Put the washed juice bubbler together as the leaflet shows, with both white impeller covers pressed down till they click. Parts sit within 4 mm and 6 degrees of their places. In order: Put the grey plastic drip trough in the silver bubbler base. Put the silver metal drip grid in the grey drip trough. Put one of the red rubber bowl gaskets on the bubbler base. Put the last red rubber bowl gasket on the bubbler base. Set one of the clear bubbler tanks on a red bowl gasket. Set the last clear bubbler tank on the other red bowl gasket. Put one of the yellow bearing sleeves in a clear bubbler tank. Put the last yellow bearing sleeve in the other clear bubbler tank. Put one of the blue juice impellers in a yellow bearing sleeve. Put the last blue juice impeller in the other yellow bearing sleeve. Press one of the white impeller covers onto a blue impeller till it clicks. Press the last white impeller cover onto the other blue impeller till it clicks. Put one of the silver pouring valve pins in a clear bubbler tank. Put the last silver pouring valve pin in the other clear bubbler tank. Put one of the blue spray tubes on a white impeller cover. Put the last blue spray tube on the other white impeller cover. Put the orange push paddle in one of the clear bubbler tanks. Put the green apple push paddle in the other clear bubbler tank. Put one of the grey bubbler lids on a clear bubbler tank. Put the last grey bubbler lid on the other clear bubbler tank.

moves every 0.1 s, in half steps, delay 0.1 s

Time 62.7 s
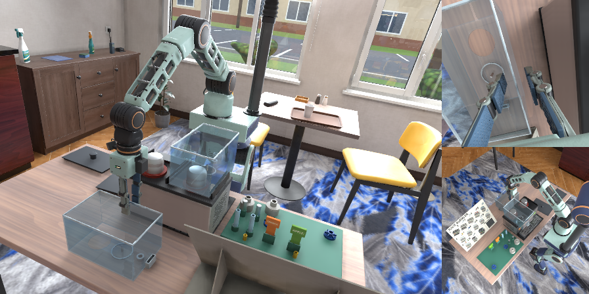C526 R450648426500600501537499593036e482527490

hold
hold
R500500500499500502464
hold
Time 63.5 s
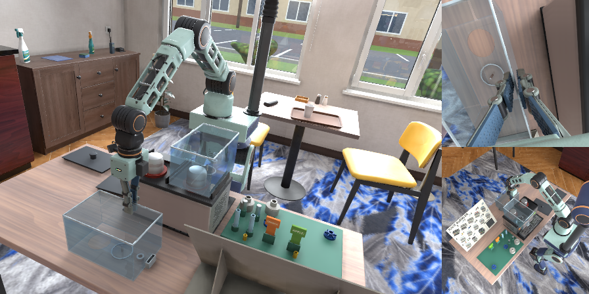C526 R450648426499600500537500593003e482527490

hold
hold
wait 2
R500480500
R500456500
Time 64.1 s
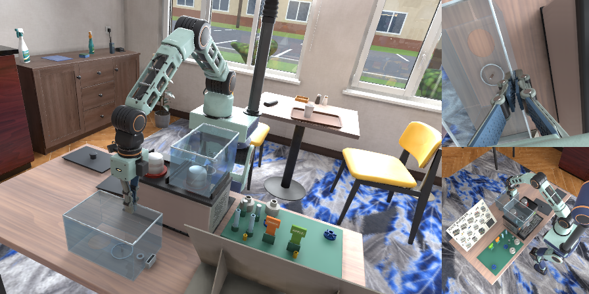C526 R451648426500600500537500593002e483526490

R498434499
R499416497
R499402497
R501394498
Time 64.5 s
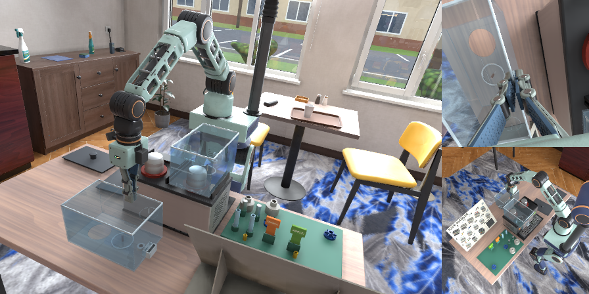C526 R450633426500600501537499593003e485519495

R500392500
R500392500
R499392502
R500392506
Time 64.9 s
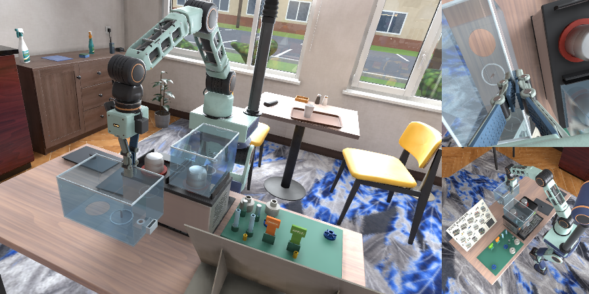C526 R450610426500600501537499593003e488512501

R500396513498490499500
R500396519498480499500
R500396525497476501500
R500396532497476501500
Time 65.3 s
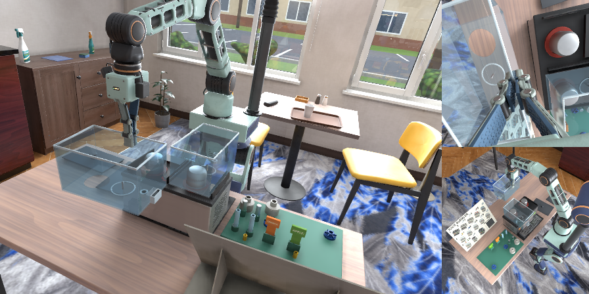C526 R450588430501600501528499596003e489506508

R500398538497476501500
R499406542498474499500
R499428546498470499500
R501452549497466501500
